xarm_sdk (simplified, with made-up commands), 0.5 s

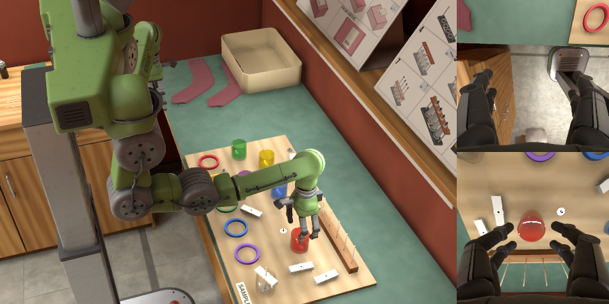R 514 -201 99, 0 0 -100, 0 100 0, 61, tips 18 -39 147, 18 38 147, -18 38 147, -18 -38 147. L 216 455 205, 0 0 -100, 0 -100 0, 126, tips 18 74 147, 18 -74 147, -18 -74 147, -18 74 147. Base. Camera 15 -1151 1301, 21 73 -65, 96 -29 -2
right.set_servo_cartesian([514.4, -201.3, 99.3, -179.9, -0.1, 180.0])
right.set_gripper_position(410)
right.move_thumb(18.4, -38.7, 146.6)
right.move_index(18.4, 38.1, 146.7)
right.move_middle(-18.4, 38.0, 146.6)
right.move_ring(-18.4, -38.1, 146.7)
left.set_servo_cartesian([215.9, 455.3, 205.3, 179.9, 0.1, 0.0])
left.set_gripper_position(850)
left.move_thumb(18.4, 74.0, 146.6)
left.move_index(18.4, -74.1, 146.5)
left.move_middle(-18.4, -74.1, 146.5)
left.move_ring(-18.4, 74.1, 146.5)
base.move(0.0, 0.0, 0.0)

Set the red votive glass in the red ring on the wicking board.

right.set_servo_cartesian([510.8, -202.2, 84.2, -179.9, -0.1, 180.0])
right.set_gripper_position(414)
right.move_thumb(18.4, -38.7, 146.7)
right.move_index(18.4, 38.6, 146.9)
right.move_middle(-18.4, 38.6, 146.8)
right.move_ring(-18.4, -38.6, 146.9)
left.set_servo_cartesian([216.0, 455.4, 205.2, 179.9, 0.1, 0.0])
base.move(-0.1, -0.1, 0.0)
